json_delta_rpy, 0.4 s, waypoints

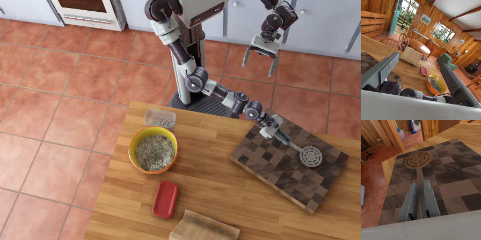R 750 44 90, 85 32 -43, 35 -93 0, 15. L 502 6 429, 63 -78 -7, -74 -62 25, 104. Camera 1129 -603 1679, -43 16 -89, 51 85 -9

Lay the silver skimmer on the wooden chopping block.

{"right": {"position": {"x": 9.7, "y": 6.8, "z": -30.8}, "rotation": {"roll": 0.1, "pitch": -0.3, "yaw": -0.3}, "grip": 0.00}, "left": {"position": {"x": -0.1, "y": 0.0, "z": 0.0}, "rotation": {"roll": 0.1, "pitch": 0.0, "yaw": -0.1}}}
